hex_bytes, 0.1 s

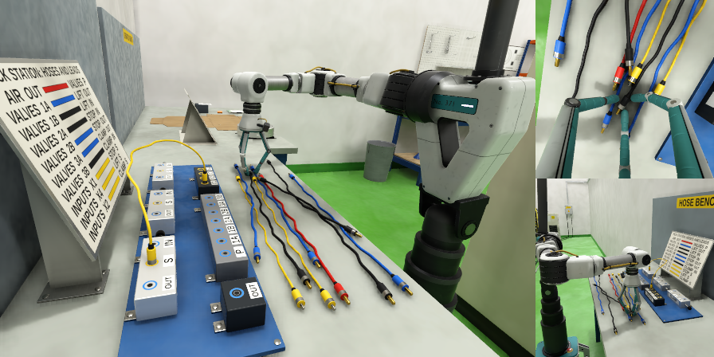R -42 339 980, 1 100 0, -99 1 -13, 27, tips 0 -19 199, 18 10 199, -18 10 199. Base. Camera 354, 2 35 94, 100 -6 0

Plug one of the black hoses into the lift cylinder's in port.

8007FF7EF800800800DB88008207F47EE7EF7FB8217EE7FA800800800
